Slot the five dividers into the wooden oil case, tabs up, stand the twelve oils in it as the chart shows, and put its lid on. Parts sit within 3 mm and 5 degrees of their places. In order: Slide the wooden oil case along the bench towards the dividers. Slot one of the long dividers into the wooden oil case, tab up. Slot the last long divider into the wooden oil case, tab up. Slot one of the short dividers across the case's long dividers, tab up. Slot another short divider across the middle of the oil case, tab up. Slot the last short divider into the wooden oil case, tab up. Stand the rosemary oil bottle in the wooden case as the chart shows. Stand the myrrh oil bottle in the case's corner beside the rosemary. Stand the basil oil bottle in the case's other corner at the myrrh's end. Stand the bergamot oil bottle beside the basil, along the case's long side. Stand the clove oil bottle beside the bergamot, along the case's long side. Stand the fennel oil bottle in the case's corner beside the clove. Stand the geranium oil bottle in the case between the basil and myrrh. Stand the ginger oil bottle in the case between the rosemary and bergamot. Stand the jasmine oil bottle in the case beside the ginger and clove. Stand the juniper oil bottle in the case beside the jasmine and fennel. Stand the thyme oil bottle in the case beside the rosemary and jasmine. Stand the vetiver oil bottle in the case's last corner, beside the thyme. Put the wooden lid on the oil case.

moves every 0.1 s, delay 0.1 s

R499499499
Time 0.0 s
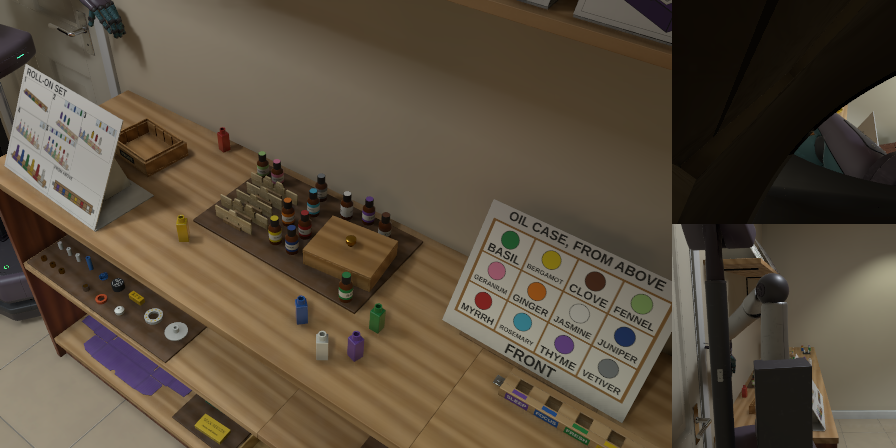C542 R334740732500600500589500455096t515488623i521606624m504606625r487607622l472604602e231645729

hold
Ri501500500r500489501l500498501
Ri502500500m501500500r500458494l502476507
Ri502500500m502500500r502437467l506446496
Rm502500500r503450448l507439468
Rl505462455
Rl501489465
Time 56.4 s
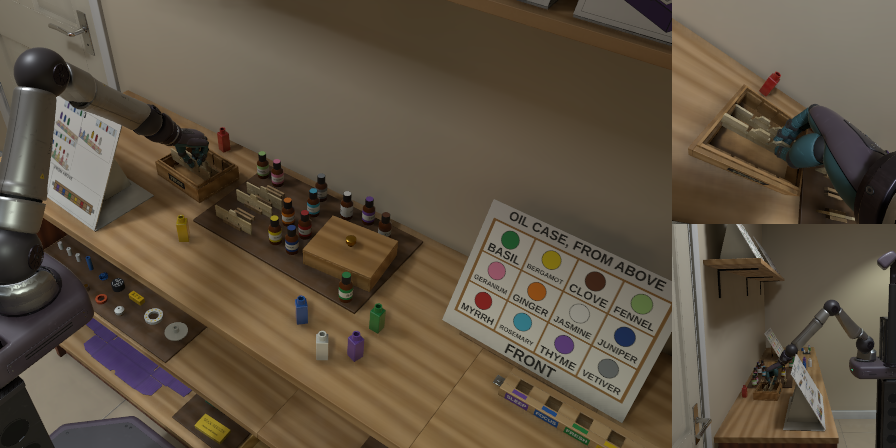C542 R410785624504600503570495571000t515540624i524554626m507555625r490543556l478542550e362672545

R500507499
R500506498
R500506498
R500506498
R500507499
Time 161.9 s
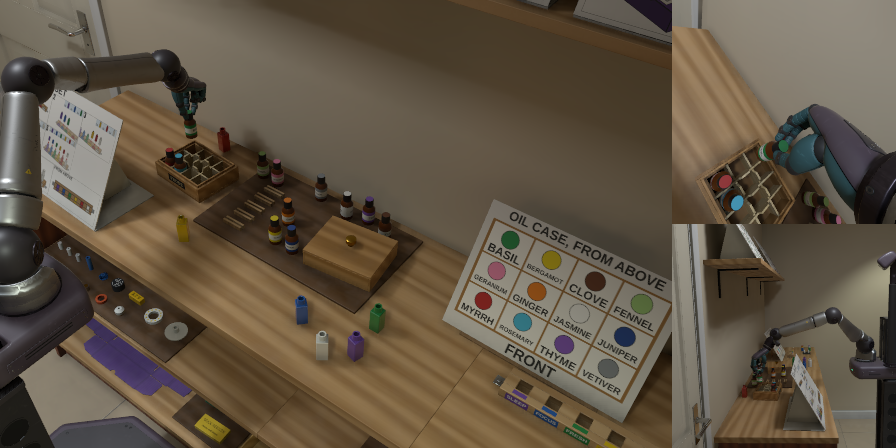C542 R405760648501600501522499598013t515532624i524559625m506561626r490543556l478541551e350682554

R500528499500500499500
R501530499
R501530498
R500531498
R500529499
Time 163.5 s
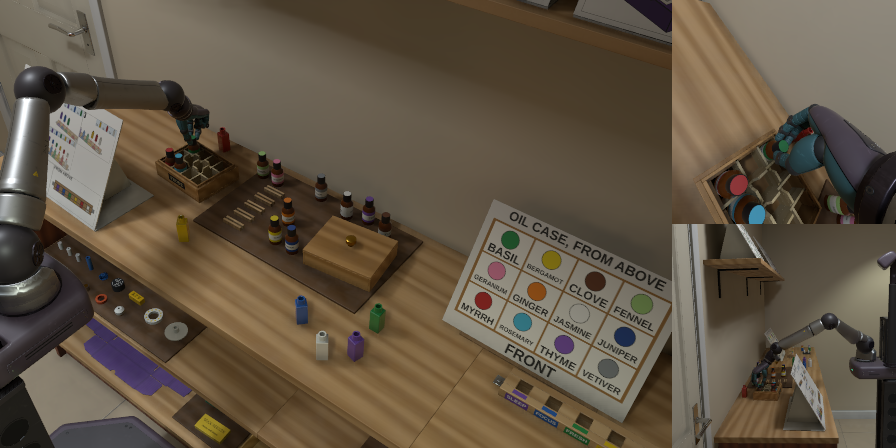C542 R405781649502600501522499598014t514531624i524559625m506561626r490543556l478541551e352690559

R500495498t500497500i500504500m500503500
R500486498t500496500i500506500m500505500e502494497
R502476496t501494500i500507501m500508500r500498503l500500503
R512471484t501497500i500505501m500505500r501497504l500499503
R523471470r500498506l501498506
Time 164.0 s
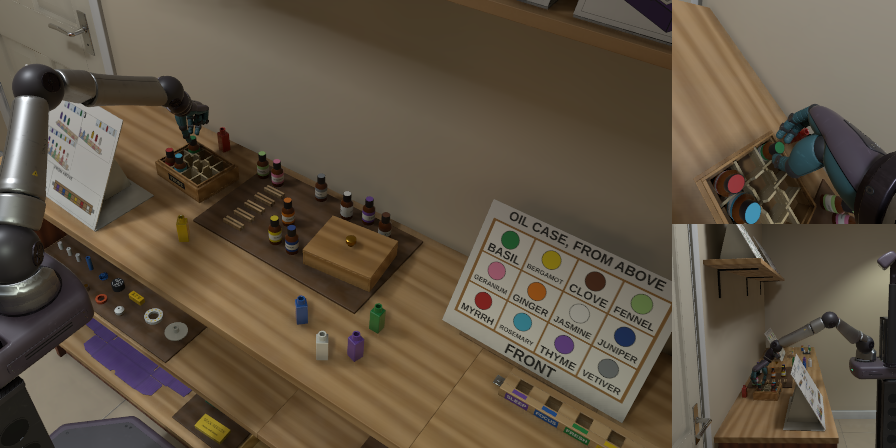C542 R406775648502600501522499598028t515525624i524567626m506569626r490541559l478541553e352687557

R534478456m501500500l500499504
R539485449500500501500l500500503
R541491445r500500502l500500502
R542493444r500500502
R542493443r500500502e528479477
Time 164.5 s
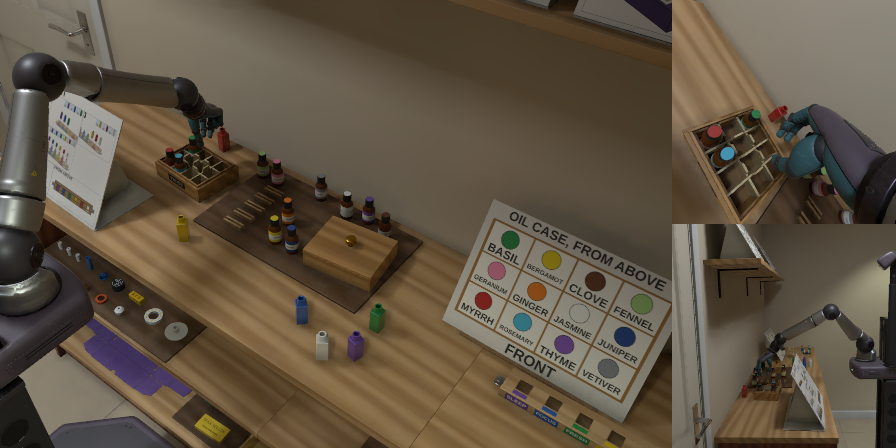C542 R421769628501600501522499598028t515525624i524568626m507569626r490540564l478540558e360676548

R542494443r500500502l501500501
R543494443
R543494443
R543494443
R542494443
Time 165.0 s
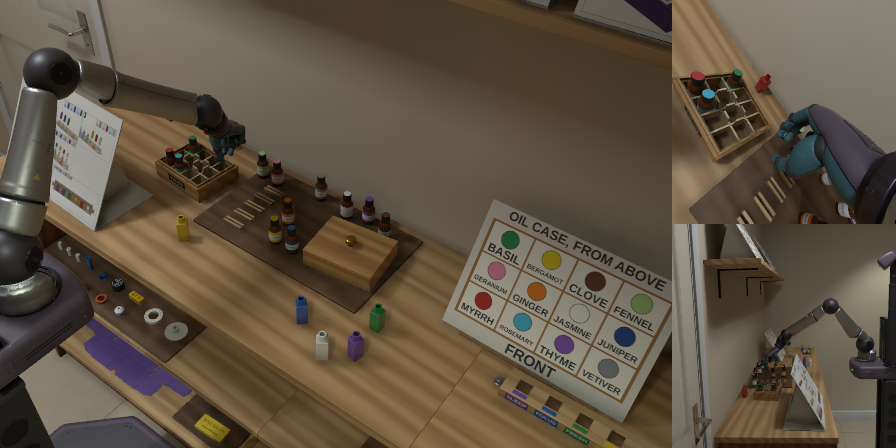C542 R438767605501600501522499598028t515525624i524568626m507569626r490540566l479540559e370669539

R542494443499500501500
R542494444
R543494443
R543494443
R543494443
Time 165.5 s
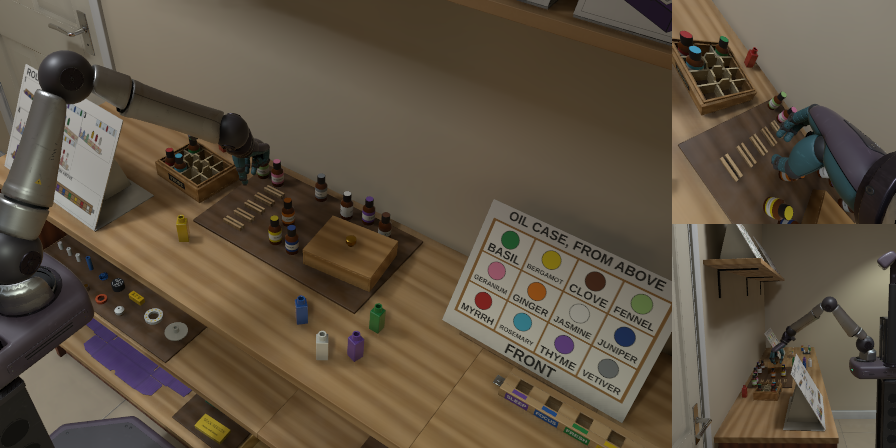C542 R455765583500600500522500598028t515525624i524568626m507569626r490540566l479540559e380667532

R541497445
R536504452e530507487
R529511461
R518516474
R509516486
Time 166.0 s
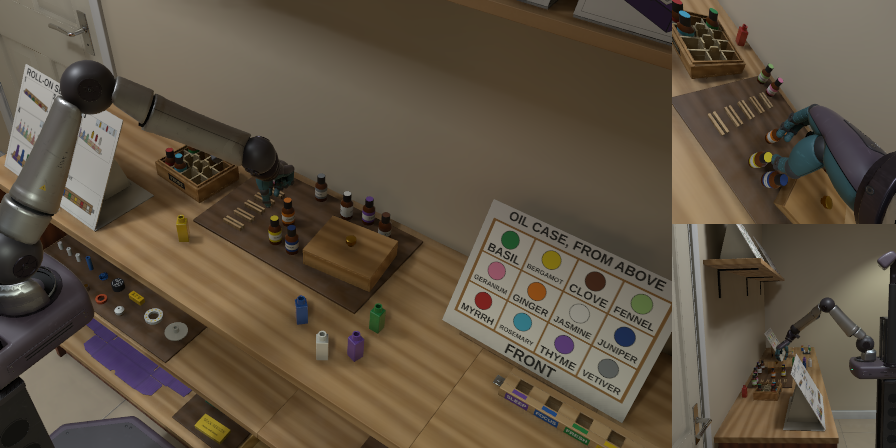C542 R469767564500600500522500598028t515525624i524568626m507569626r490540566l479540559e391670528

R503513495
R500508498
hold
R499501499
hold
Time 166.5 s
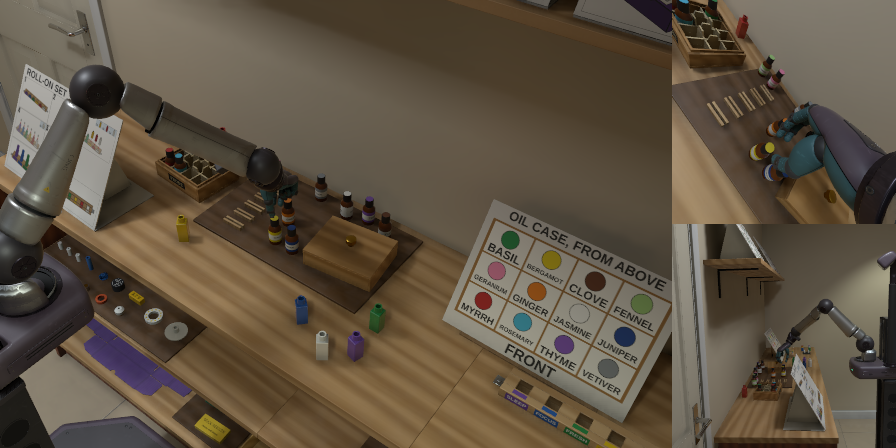C542 R469771563500600500522500598028t515525624i524568626m507569626r490540566l479540559e393671528

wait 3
R499500500
hold
hold
R498507502
R498515503
R497522503
R498525501
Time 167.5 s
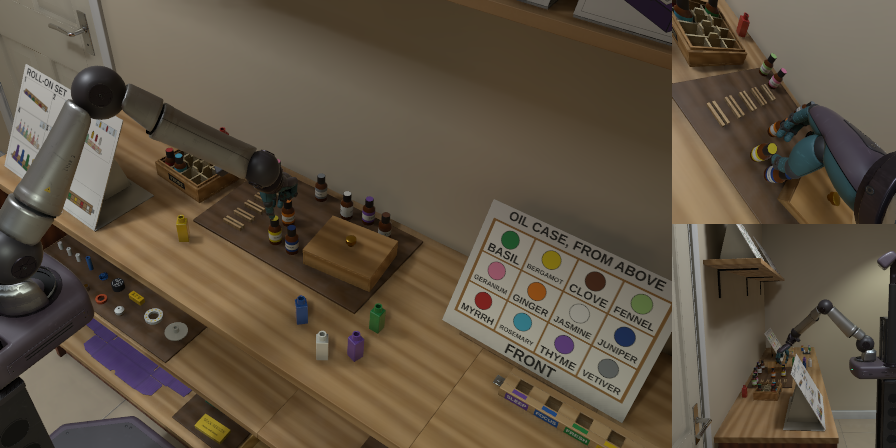C542 R469775564500600500522500598028t515525624i524568626m507569626r490540566l479540559e394673529

R499522500
R499517499
R499510499
hold
hold
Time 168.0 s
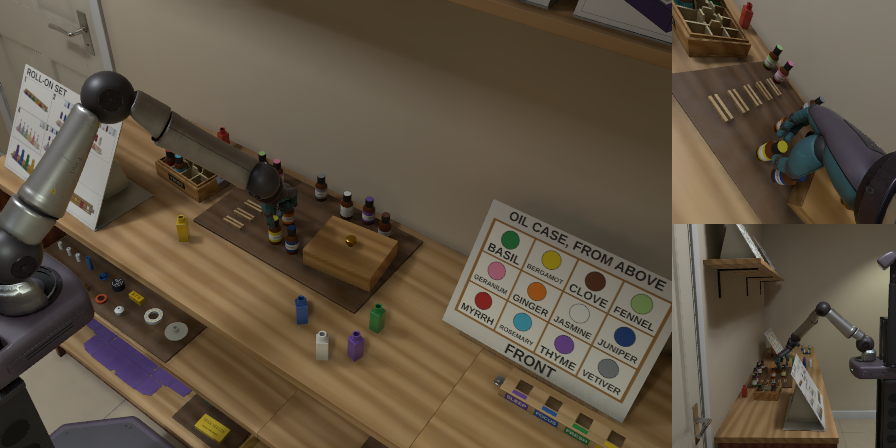C542 R469781564500600500522500598028t515525624i524568626m507569626r490540566l479540559e397676530

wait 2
Rt500505500i500494500m500494500
hold
Ri500494499m500494499
Rt500504500i500494499m500494499
Rt500501500i500495500m500494500
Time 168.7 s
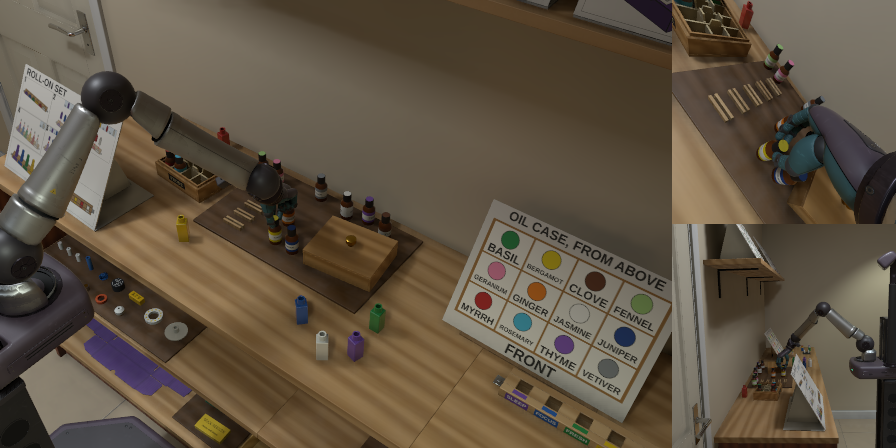C542 R469781564500600500522500598018t515529624i524562625m507563625r490540566l479540559e397676530

Ri500501500m500499500
Rt501508498i499499499m500498499r500500499
Rt501515496i499496498m499496497r500500497l500500497
Rt502518494i498492497m499493496
Rt501516495m499492496r500500497
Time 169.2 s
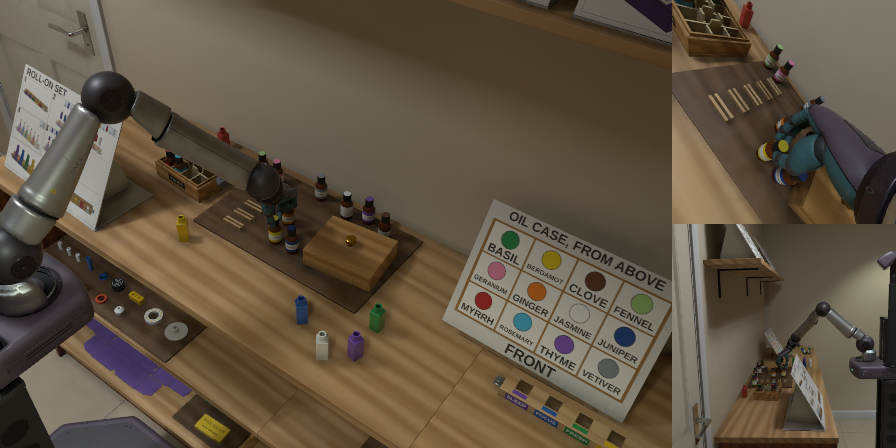C542 R469781564500600500522500598014t515532624i524561625m506561625r490540564l479540558e397676530

R500493500i498491497m500491496r500500497l501501498
R500482500l501501498
R495471506r500500497l501501498
R485464517l500500498
R475465531r500501497l500500498
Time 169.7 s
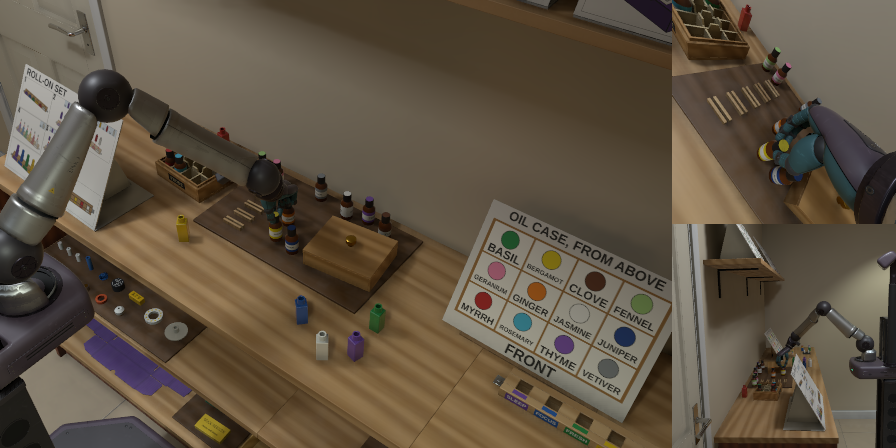C542 R468776565500600500522500598014t515532624i523560625m506561625r490540560l479541554e393673530

R466472543
R461479551r500501498l500501498
R458483555
R458485556
R457485556t500516495r500501499
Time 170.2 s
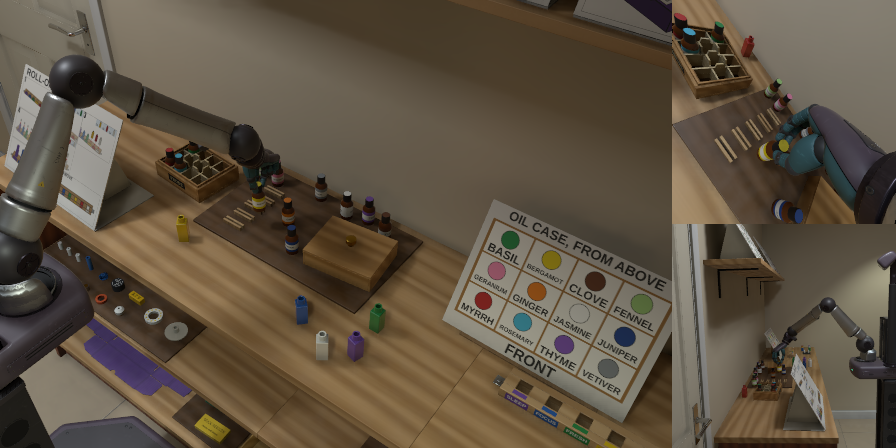C542 R455766584500600500522500598014t515532624i523560625m506561625r490541557l478541551e379668534

R457485555
R457485555e473500512
R457485555
R458485556
R458486555
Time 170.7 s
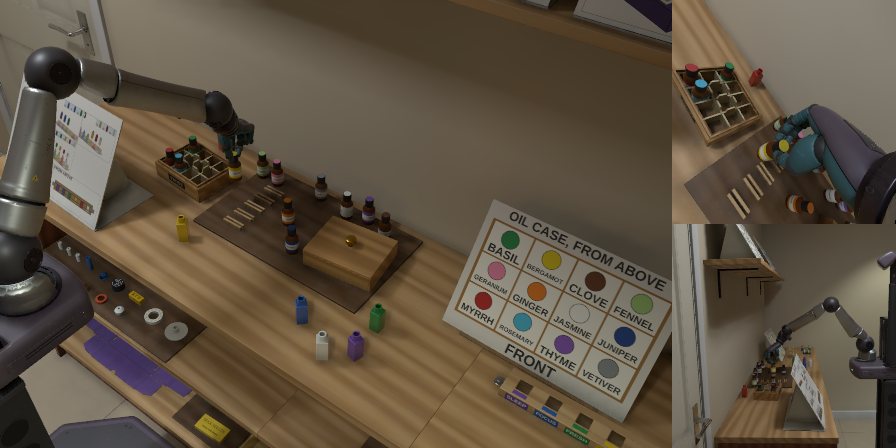C542 R438760607500600500522500598014t515532624i523560625m506561625r490542556l478542551e367668539

R458486555
R458485555
R457486555
R460491551
R465500545
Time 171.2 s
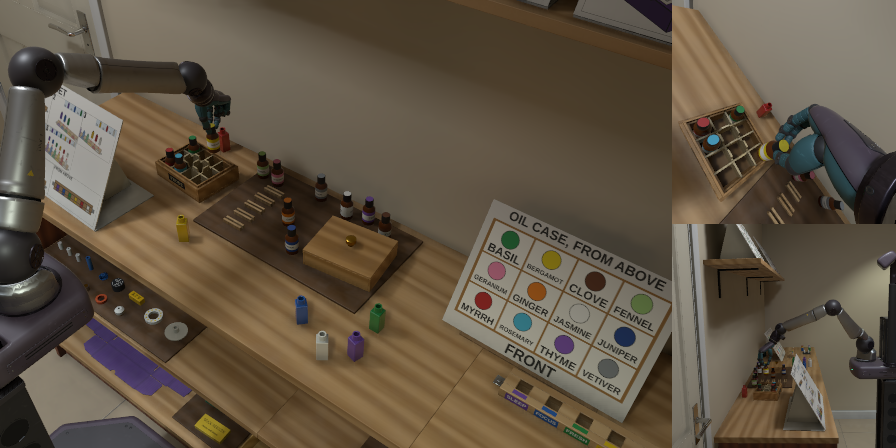C542 R421755631500600500522500598014t515532624i523560625m506561625r490542556l478542551e357674547

R474508533
R485513519
R494513507
R498509501
R500505499
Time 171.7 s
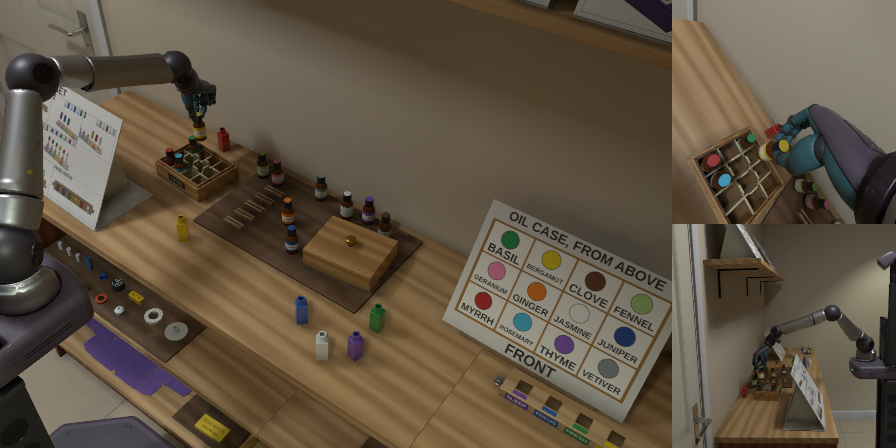C542 R413759642500600500522500598014t515532624i523560625m506561625r490542556l478542551e354679552

hold
hold
R500499498
hold
hold
hold
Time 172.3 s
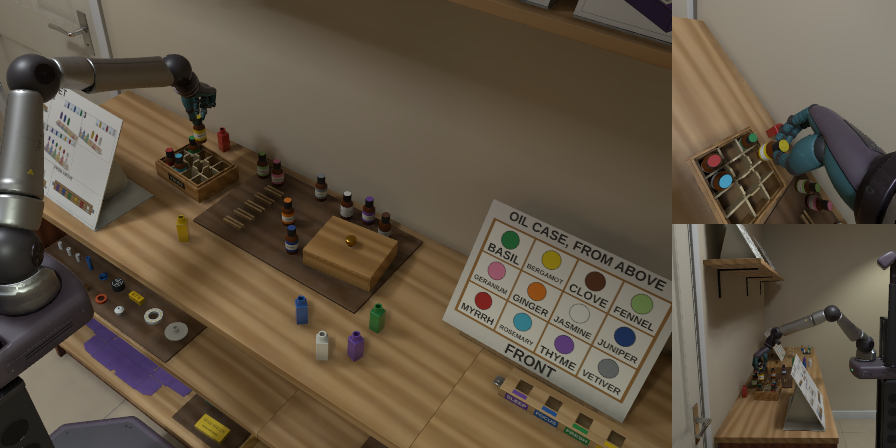C542 R413760642500600500522500598014t515532624i523560625m506561625r490542556l478542551e354679552

hold
hold
R501498498
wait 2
R500510499e506503501
R499521499e507506504
R499529499t499515495i499492498r499501499
R500530499
R500531499
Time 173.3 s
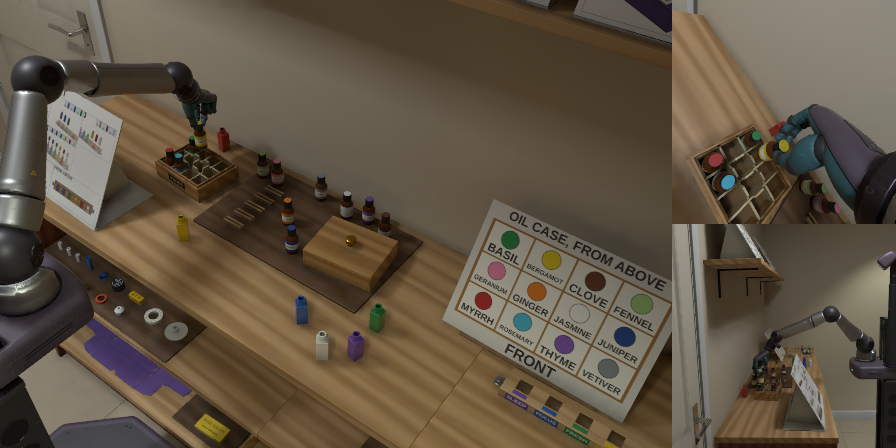C542 R413768642500600500522500598014t514532624i523560625m506561625r490543556l478542551e356681553

R500531499
R500530498
R500526498
R500520498
R500513498t502516495
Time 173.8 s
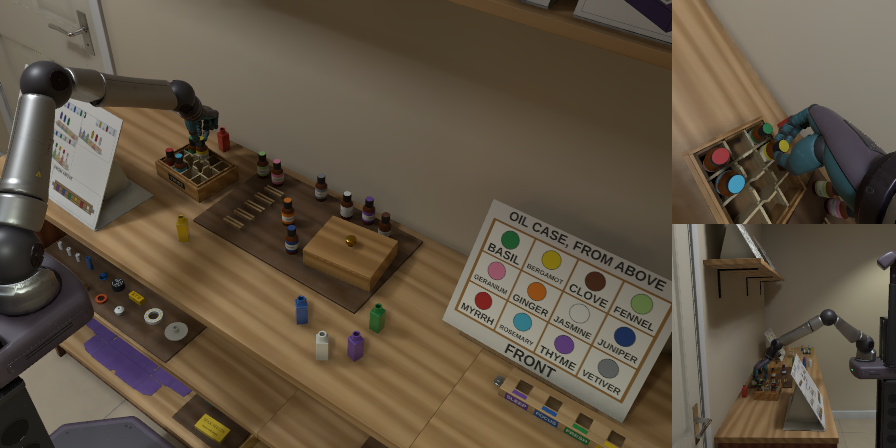C542 R413779642500600500522500598014t513532624i523559625m506561625r489543556l478542551e358686556

R500507499
R500502499
hold
hold
Rt501512496i499494498m500493497
Rt500504499i500498499m500498499
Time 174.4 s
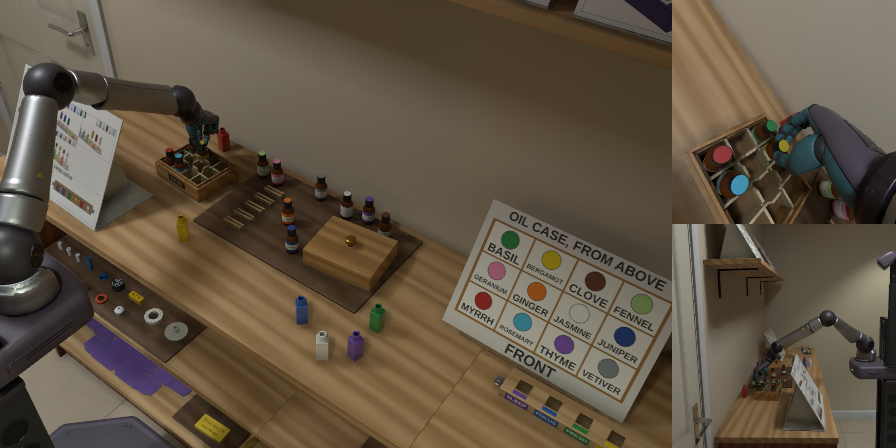C542 R413781642500600500522500598014t514532624i524559625m506561625r489543556l478542551e358687557

R500497498t500499500i500501500m500501500
R500495498t500497500i500504500m500503500
R501486498t500495500i500505500m500505500
R503477497t501494500i500508500m500506500r500499504l500499502
R517471489501503500500t501497500i500505500l501498505
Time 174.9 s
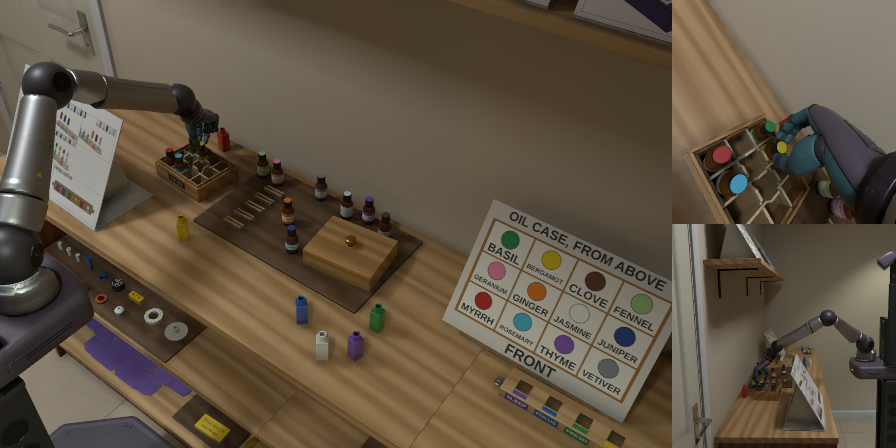C542 R413778642500600500522500598025t514526624i524565625m507566625r490542557l478541552e358685556

R533472479502507499500i500503500m500502500r500498507l500499504
R548479470503511498500r500500504
R555486466503513498500r500500503l500500502e518488489
R559492463503514498500r500500502e521492490
R560494463503515498500r500500502e523494491
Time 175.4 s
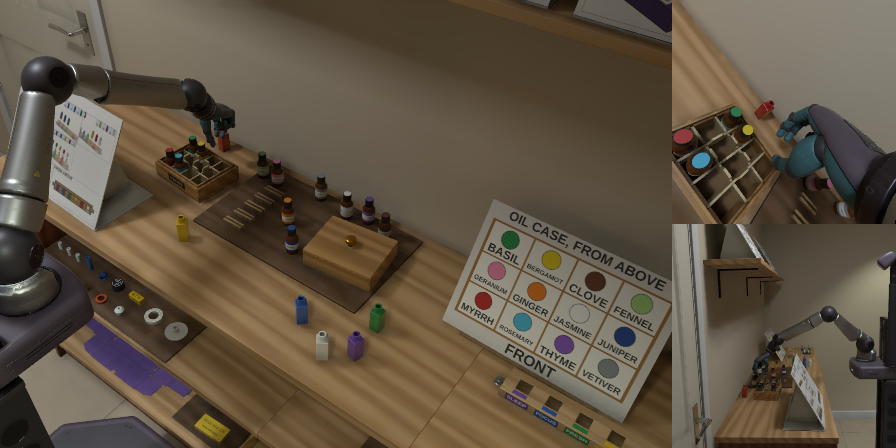C542 R430770632502600503535496594029t515525624i524568625m507569625r490541563l478540557e362680551

R561496462503515497500r500500502l500500502
R560495462503515497500
R561495462503515497500r500499501l501500501
R560495462502515497500l501500501
R561496462503515497500
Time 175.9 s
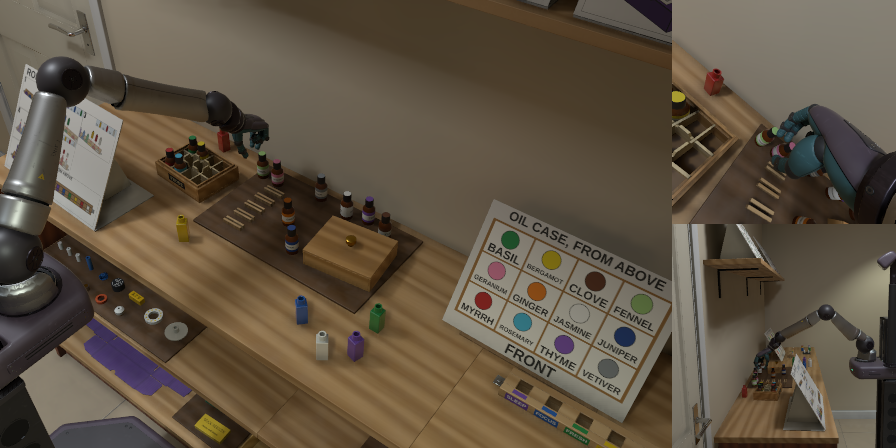C542 R455768617507600506554491584029t515525624i524568625m507568625r490540566l478540559e371679548

R560496462503515497500l500499501e526506496
R560496462503515497500e527507495
R560496462503515497500e527509496
R560495463503515497500e527512498
R560495463503515497500e527515499
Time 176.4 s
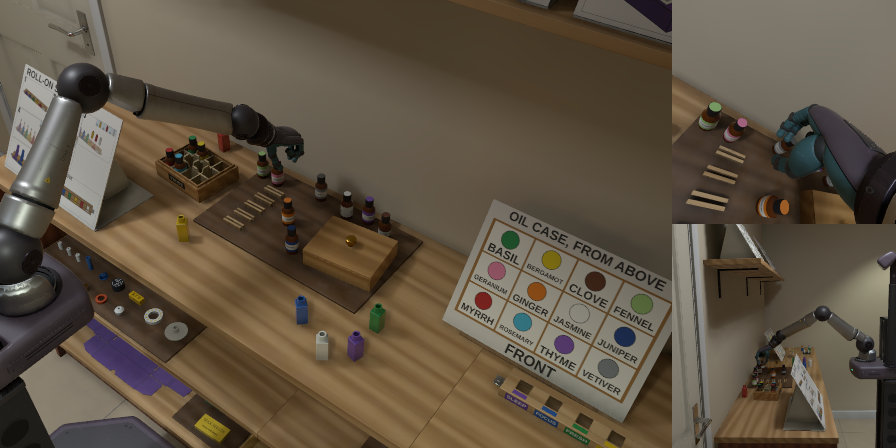C542 R479767601512599508570486570029t515525624i524568625m507568625r490540566l478539560e382682547

R560495463503516497500e528517498
R560496463503516497500
R560495462503515497500
R560496463503515497500
R560496463503515497500
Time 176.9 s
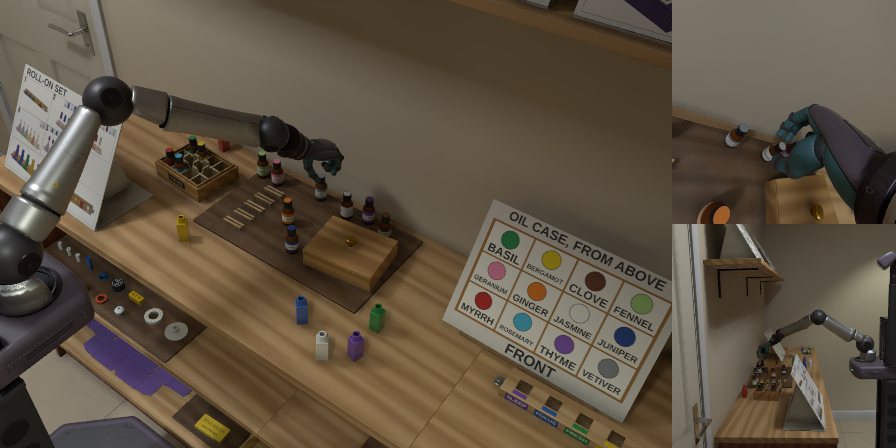C542 R504765586518598509582480553029t515525624i524568625m507568625r490540566l478539560e393689545

R560496463503515497500
R559496463503515497500
R558498464503514497500
R551505469503512498500
R541512474502510498500
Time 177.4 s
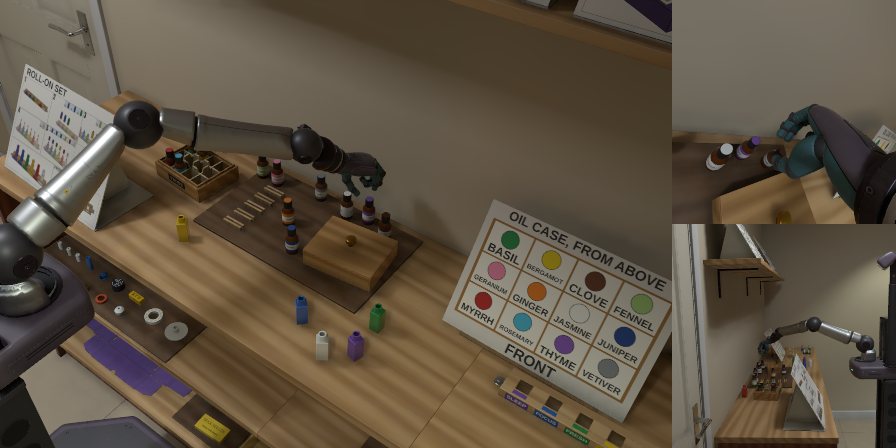C542 R528765572523597508591476535029t515525624i524568625m507568625r490540566l478539560e407703542

R526516483
R512516491
R503513497
R500508499e504503498
hold
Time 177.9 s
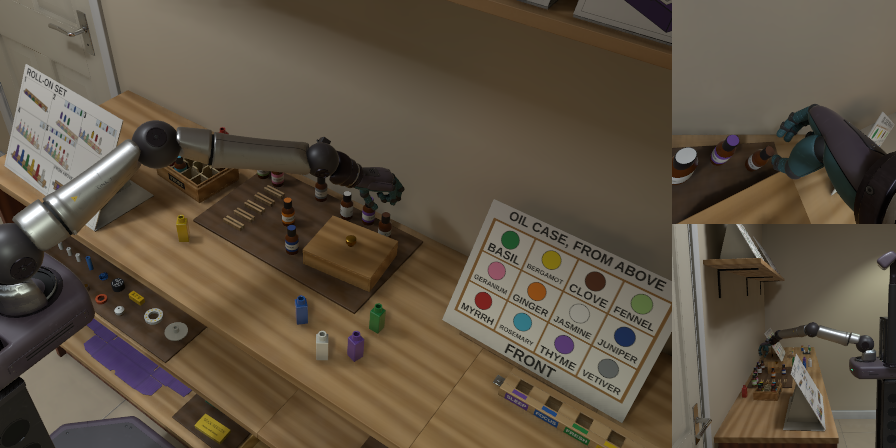C542 R535771568524597508592475530029t515525624i524568625m507568625r490540566l478539560e412710540

hold
hold
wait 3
R498499500
hold
R498499500
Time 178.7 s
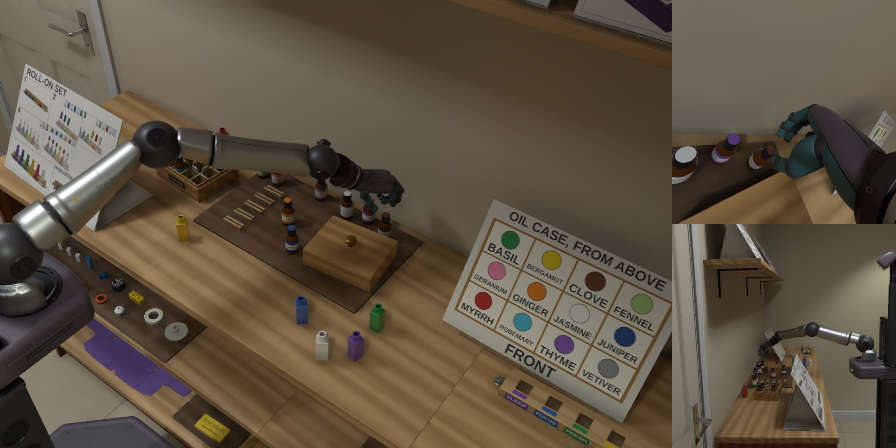C542 R535771568524597508592475530029t515525624i524568625m507568625r490540566l478539560e412709540

hold
hold
R503505500
R507512501501501499500
R507521501
R505525501
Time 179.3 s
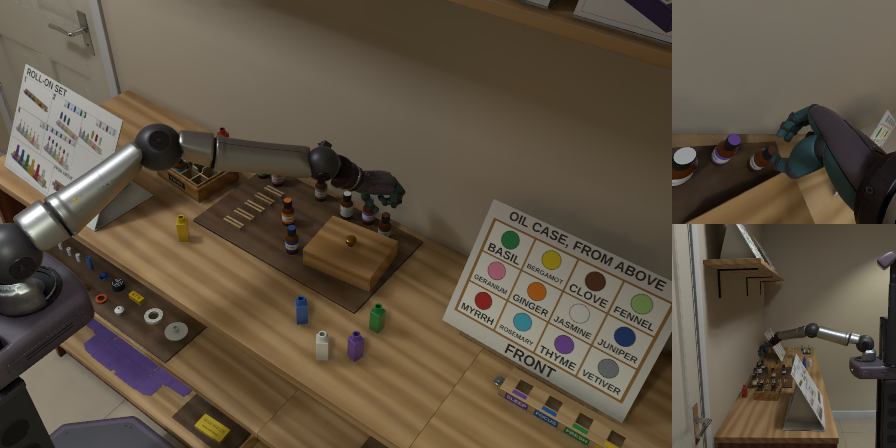C542 R536774568525597508592474529029t515525624i524568625m507568625r490540566l478539560e414713539

R501523500
R500518499
R499510499
hold
hold
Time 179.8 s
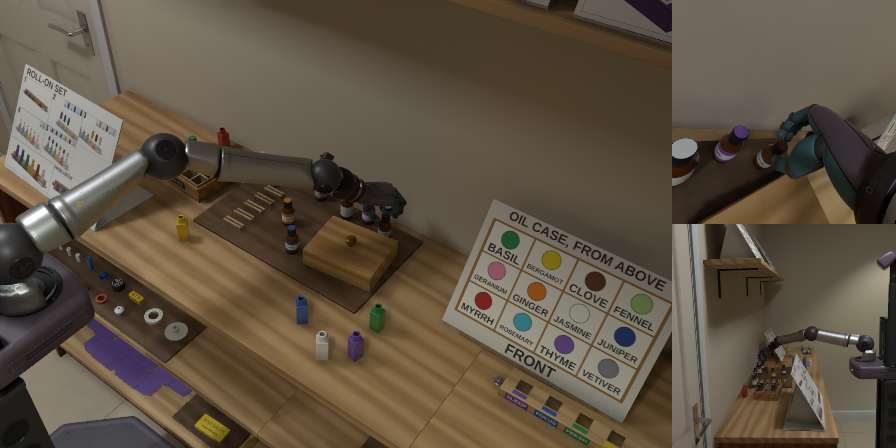C542 R537781568525596508592474529029t515525624i524568625m507568625r490540566l478539560e415717539

hold
Rt500504500i500496500m500495500
hold
Rt500504500i500495500m500495500
Rt500504500i500495500m500495500
Rt500504500i500495500m500495500
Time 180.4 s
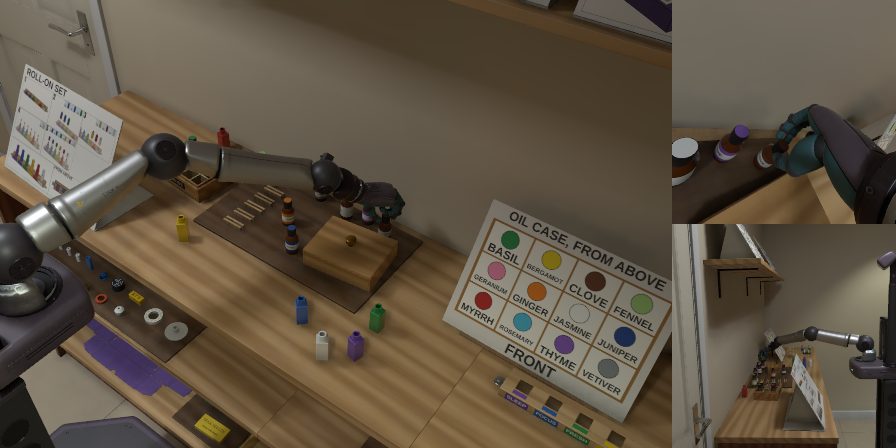C542 R537781568525596508592474529019t515529624i524563625m507563625r490540566l478539560e415717539

Rt500499500i500495500m500499500
Ri500495500
Rt501507498i499498499m499496498l501500499
R499500499t502515496i499497498m499493497r500500497l501500497
Ri499497498
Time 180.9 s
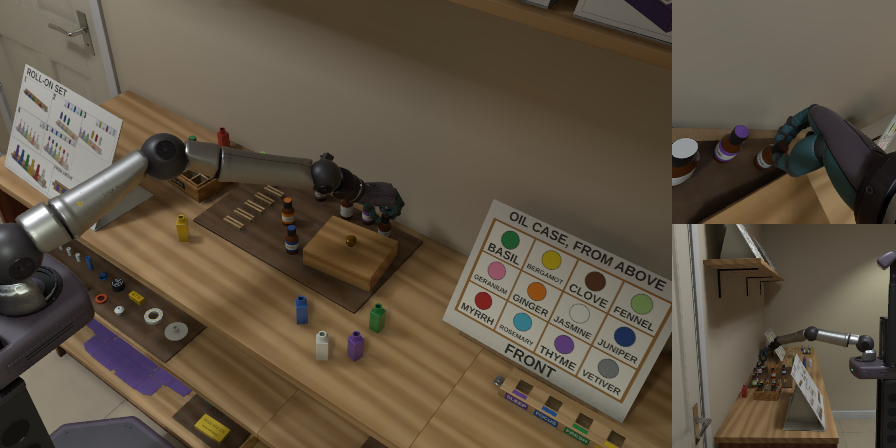C542 R537782568525597508592474529015t515530624i524560625m506561625r490540565l479539559e415717539

R499497499t501513497i499495498r500500497l501500497
R499487499t500511497r500500497l501501497
R498475500
R493458503500499500500r500500497l500500498
R486447506r500501497l500500498
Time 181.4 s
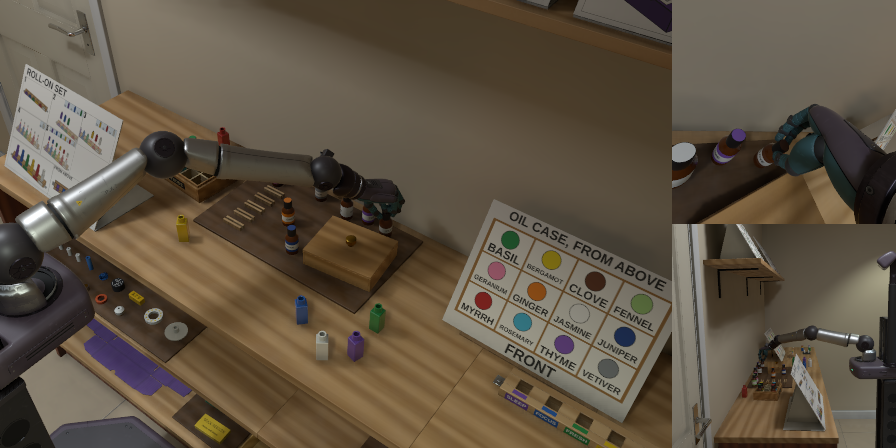C542 R537776569525596508592474529015t515531624i524559625m506561625r490540560l479540554e414714540

R473446513500497500500t500513496m500493497l500500498
R460452520500495500500t500515496i499494498m500492497r500501498l500501498
R448463527500493500500t500517495i499493498m500491497r500501498e458455515
R441473531499493500500l500501499e454457514
R438482533499492500500r500501499l500501499e453461512
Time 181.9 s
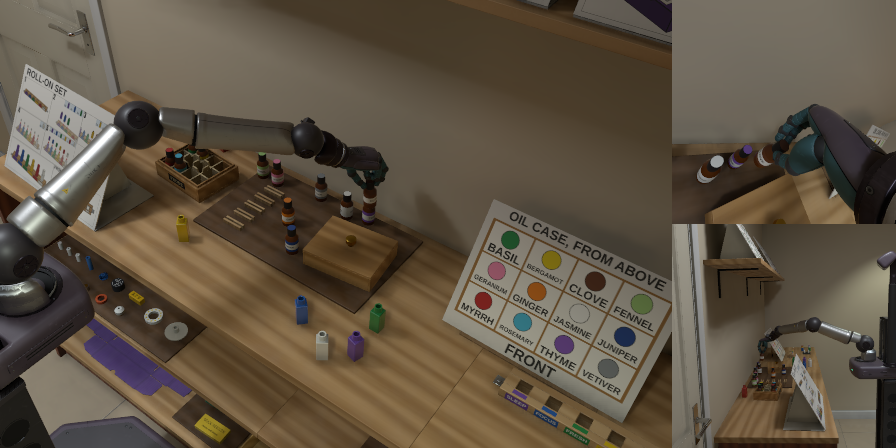C542 R522758577525596510590473535014t515531624i524559625m506561625r490541557l478541552e400697545

R436488533499492501500m500491496r500501499l500501499
R436492533500492501500
R436493533500492501500
R436494533500492500500
R436494533500491500500e458477501
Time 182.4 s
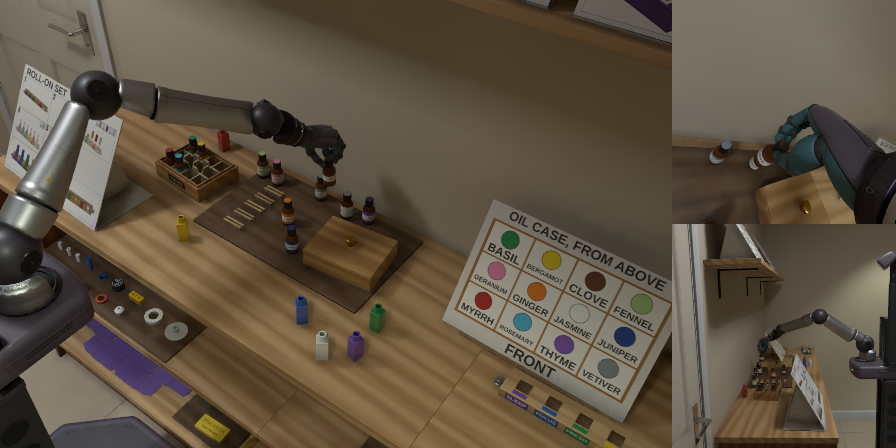C542 R496754592523596512585474545014t515531624i524559625m507561625r490542556l478542551e381684549

R436494533500492500500e459480499
R436493533500492500500e459483499
R436493533500492501500e459486499
R436493533500492501500e459489500
R436494533500492501500e459492500
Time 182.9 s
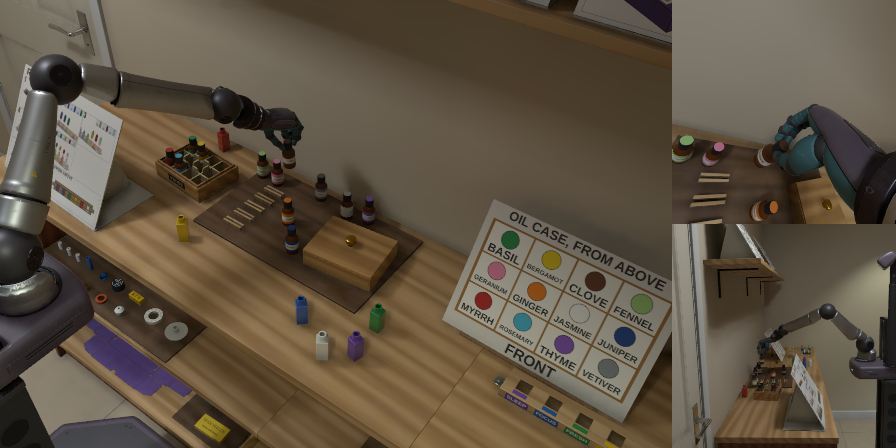C542 R470752607521596515580474554014t515531624i524559625m507561625r490542556l478542551e364676548

R437493533500491500500e459495500
R437494533499491500500e459498500
R437493533499492500500e460500500
R437493533500492500500e460502500
R437494533500492500500e460504500
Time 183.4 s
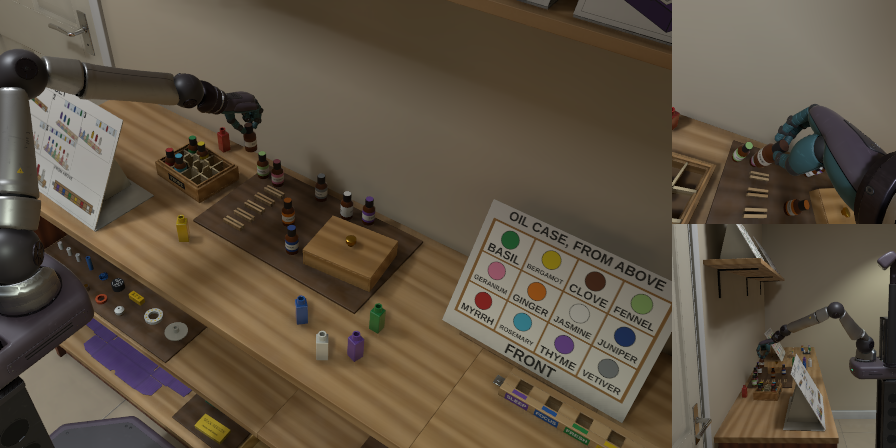C542 R445749621520597517573474563014t515531624i524559625m507561625r490542556l478542551e347675548

R437499533500492500500
R440505532500492500500
R449517526500493501500
R463526519
R478528510500497501500
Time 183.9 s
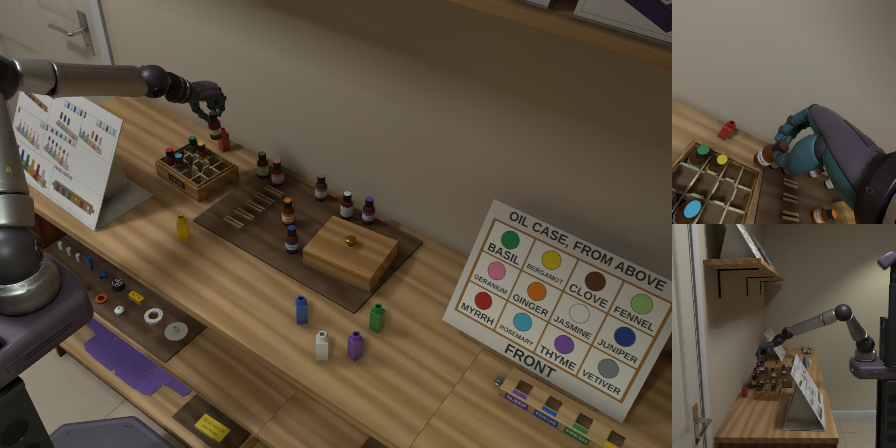C542 R422753634518597519566474570014t515531624i524559625m507561625r490542556l478542551e334678549

R490524504
R496515500
R499508499
R500503499
hold
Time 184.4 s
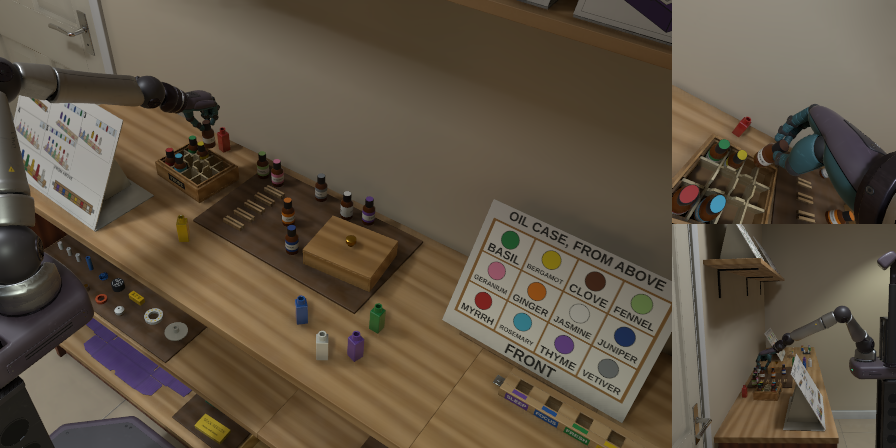C542 R419760635517597519565475571014t515531624i524559625m507561625r490542556l478542551e335680551

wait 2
R500499498
hold
R500505498e503500501
R501515498499500500500e506504505
R502524498498500500500e509507508
R502528498e512508508
